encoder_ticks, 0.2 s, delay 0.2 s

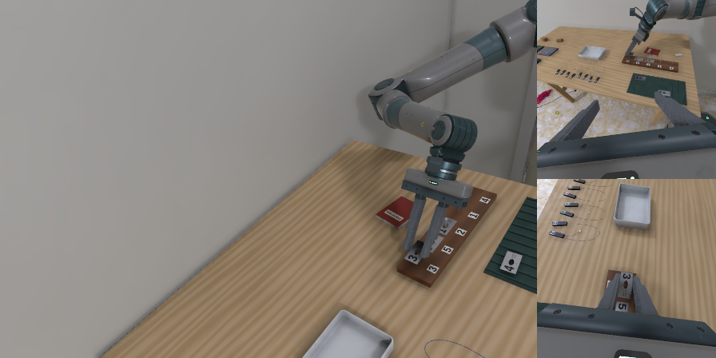R joints 57 52 -55 108 46 -85 -124, 704 -366 865, 52 -10 -85, -19 -98 0, 30. L joints 61 34 -36 103 -89 84 -18, 642 83 1035, 15 -74 -66, -97 -23 4, 128. Torso joints 643. Camera 1345 -186 1550, -62 -54 -57, -55 82 -18
2701,2643,1417,3273,2575,1082,641,30,2746,2432,1638,3221,1033,3005,1840,128,643

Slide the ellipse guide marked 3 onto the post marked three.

2658,2662,1411,3323,2481,1130,689,27,2746,2432,1638,3221,1033,3005,1840,128,643
